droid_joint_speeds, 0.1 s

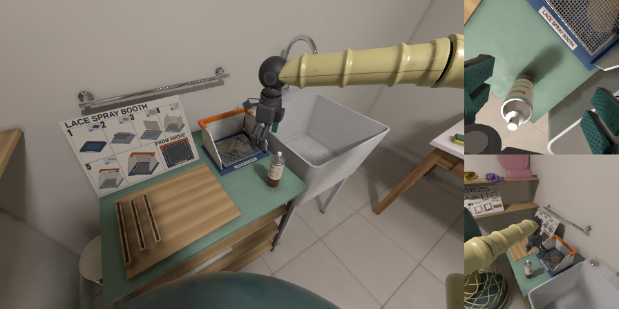R joints 121 36 67 112 -69 -78 6, 664 -73 195, 2 0 -100, 89 -45 2, 106. Torso joints 525. Base. Camera 133 6 599, 73 5 -68, 7 -100 0

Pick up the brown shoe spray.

[0.08, 0.34, 0.15, 0.31, 0.03, -0.22, -1.24, 0.05, -0.008, 0.000, 0.000, 0.00]
